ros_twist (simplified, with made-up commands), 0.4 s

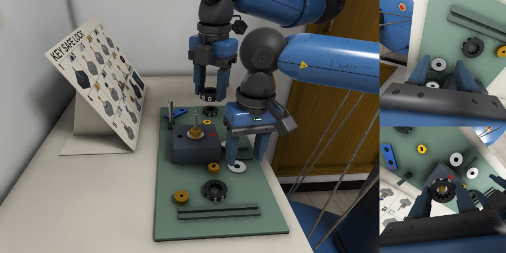R 487 -29 169, 0 0 -100, -76 64 0, 49. L 426 99 78, 0 0 -100, 99 14 0, 52. Base. Camera 576 501 426, -7 -83 -55, -100 7 1

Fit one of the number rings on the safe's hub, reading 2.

right_twist: {linear: {x: 0.076, y: 0.053, z: -0.014}, angular: {x: -0.01, y: 0.00, z: 1.05}}
right_gripper: {position: 0.036}
left_twist: {linear: {x: 0.000, y: 0.001, z: 0.000}, angular: {x: 0.00, y: 0.00, z: 0.00}}
left_gripper: {position: 0.052}
cmd_vel: {linear: {x: 0.000, y: 0.000}, angular: {z: 0.000}}
